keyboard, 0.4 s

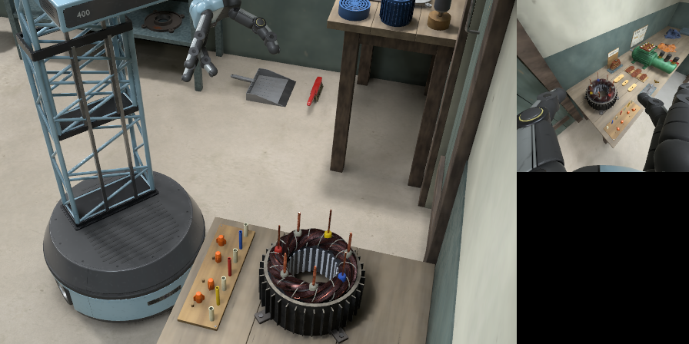R -34 811 1248, 45 48 -75, -87 6 -48, 129, tips 0 -78 176, 30 124 158, 0 74 178, -30 124 158. Base. Camera 2140, 0 68 73, 100 -1 0

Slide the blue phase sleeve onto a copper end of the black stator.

> a15 f34 s8 k6 q11 j18 x26 thumb 0 8 0 middle 0 -14 0
